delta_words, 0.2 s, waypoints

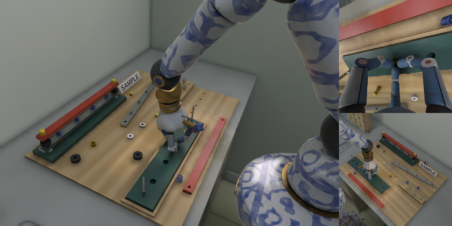R 53 528 537, 18 98 6, -93 19 -33, 9, tips 0 -13 132, 12 6 132, -10 6 132. Base. Camera 564, 4 61 79, 100 -6 0

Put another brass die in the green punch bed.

R left 1 tipleft 1 close 9t500503498i497499497m504498498
